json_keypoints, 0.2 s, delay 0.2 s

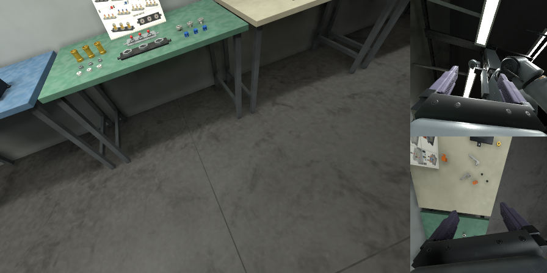R 525 -311 1295, 0 0 -100, -94 -33 0, 94. L 226 291 1385, -5 -21 98, -100 8 -3, 90. Base. Camera -644 582 1301, 61 -7 -79, -33 -93 -17
{"right": {"points": [525.2, -311.3, 1414.7, 578.6, -291.9, 1294.6, 471.2, -329.9, 1294.7]}, "left": {"points": [232.3, 315.7, 1268.0, 171.6, 294.9, 1383.3, 281.2, 286.5, 1387.1]}, "base": [0.0, 0.0, 0.000]}

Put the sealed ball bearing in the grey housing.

{"right": {"points": [526.3, -311.6, 1415.4, 579.7, -292.2, 1295.3, 472.2, -330.3, 1295.5]}, "left": {"points": [233.5, 315.4, 1268.0, 172.4, 294.3, 1383.1, 282.0, 285.8, 1387.1]}, "base": [1.7, -44.5, 0.000]}
